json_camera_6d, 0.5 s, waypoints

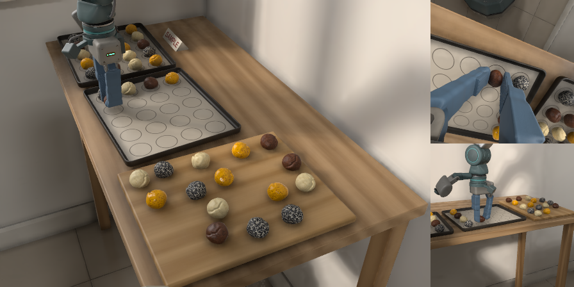R -236 -105 1024, -1 81 58, -48 -51 71, 25. Camera 555, 0 -80 -59
{"arm": {"position": [-0.236, -0.105, 1.024], "rotation": [-0.875, 0.276, -0.398, -0.484, -0.512, 0.710], "gripper": 0.025}}

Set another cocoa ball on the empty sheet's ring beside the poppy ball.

{"arm": {"position": [-0.236, -0.096, 1.030], "rotation": [-0.874, 0.283, -0.396, -0.486, -0.515, 0.706], "gripper": 0.038}}
